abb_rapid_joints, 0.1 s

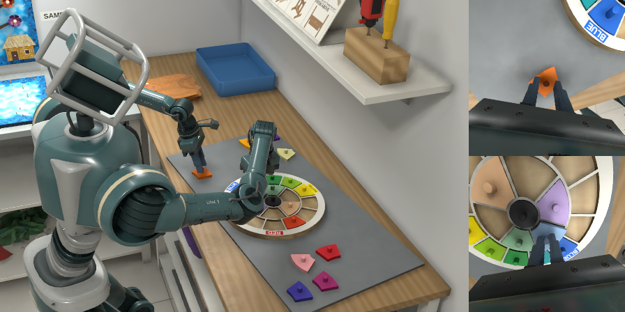R joints 66 -1 -59 56 -123 98 144, 542 21 57, -3 8 -100, -99 9 4, 11. L joints 79 59 -95 108 -102 62 7, 468 232 44, 20 -19 -96, -70 -72 0, 28. Torso joints 369. Base. Camera -363 -1215 1179, 46 70 -55, 84 -55 1
T_ROB_R: MoveAbsJ [65.8,-1.4,-59.3,56.4,-123.4,97.7,143.8], vmax, fine, tool0;
T_ROB_R: g_MoveTo 11.4;
T_ROB_L: MoveAbsJ [79.0,59.0,-94.9,107.8,-101.8,62.1,6.6], vmax, fine, tool0;
T_ROB_L: g_MoveTo 28.4;
Set_torso [368.8];
Set_base [0.0,0.0,0.0];

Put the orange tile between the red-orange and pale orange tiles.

T_ROB_R: MoveAbsJ [65.5,-1.1,-59.4,56.3,-123.5,97.3,143.4], vmax, fine, tool0;
T_ROB_R: g_MoveTo 0.4;
T_ROB_L: MoveAbsJ [78.3,58.8,-95.2,107.2,-102.5,61.2,6.6], vmax, fine, tool0;
Set_base [0.0,0.1,0.0];
